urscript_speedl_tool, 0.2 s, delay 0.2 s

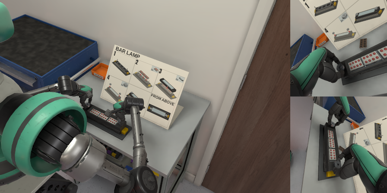R -73 865 778, 0 100 0, -48 0 88, 10, tips 15 29 124, 16 63 126, 7 45 63, -10 43 56, -22 42 51. L -242 865 881, 0 100 0, -39 0 -92, 9, tips 15 -30 124, 16 -64 125, 6 -45 62, -10 -43 56, -22 -41 51. Base. Camera 939, 3 67 74, 100 -5 0

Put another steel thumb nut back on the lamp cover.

speedl(in_tool([0.000, 0.000, 0.000, 0.00, 0.00, 0.00]), a=5) # right
rq_move(211) # right
set_thumb([0.000, -0.010, 0.000]) # right
set_index([-0.001, 0.011, 0.002]) # right
set_middle([0.000, 0.000, 0.000]) # right
set_ring([0.000, 0.000, 0.000]) # right
set_little([0.000, 0.000, 0.000]) # right
speedl(in_tool([0.000, 0.000, 0.000, 0.00, 0.00, 0.00]), a=5) # left
rq_move(213) # left
set_thumb([0.000, 0.017, 0.001]) # left
set_index([-0.001, -0.013, -0.001]) # left
set_middle([0.000, 0.000, 0.000]) # left
set_ring([0.000, 0.000, 0.000]) # left
set_little([0.000, 0.000, 0.000]) # left
set_base([0.000, 0.000, 0.00])
